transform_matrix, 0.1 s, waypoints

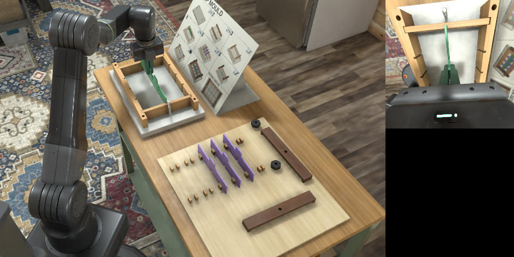R 669 -20 101, 0 0 -100, 67 -74 0, 3. Base. Camera -395 -523 1084, 63 20 -75, 30 -96 -1
matrix: 0.739 0.674 0.002 0.669 0.674 -0.739 -0.001 -0.020 0.001 0.002 -1.000 0.101; gripper: 0.003
base: 0.000 0.000 0.000

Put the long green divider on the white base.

matrix: 0.739 0.674 0.002 0.669 0.674 -0.739 -0.001 -0.020 0.001 0.002 -1.000 0.093; gripper: 0.000
base: 0.000 -0.001 0.001
